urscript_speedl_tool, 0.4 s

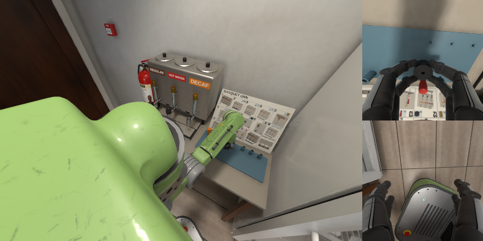R 287 1062 -179, 5 99 -14, -52 -9 -85, 126, tips 18 -74 147, 18 74 147, -18 74 147, -18 -74 147. L 262 672 451, 9 99 13, -86 1 51, 21, tips 19 19 146, 18 -18 146, -18 -17 146, -18 19 146. Base. Head 58 46. Camera 1498, 0 72 70, 100 0 0

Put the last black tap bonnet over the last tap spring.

speedl(in_tool([0.000, 0.000, 0.000, 0.00, 0.00, 0.00]), a=5) # right
rq_move(0) # right
set_thumb([0.000, 0.000, 0.000]) # right
set_index([0.000, 0.000, 0.000]) # right
set_middle([0.000, 0.000, 0.000]) # right
set_ring([0.000, 0.000, 0.000]) # right
speedl(in_tool([-0.024, 0.101, -0.069, 0.00, 0.00, 0.00]), a=5) # left
rq_move(242) # left
set_thumb([0.000, 0.000, 0.000]) # left
set_index([0.000, 0.000, 0.000]) # left
set_middle([0.000, 0.000, 0.000]) # left
set_ring([0.000, 0.000, 0.000]) # left
set_base([0.000, 0.000, 0.000])
set_head([0.00, 0.00])
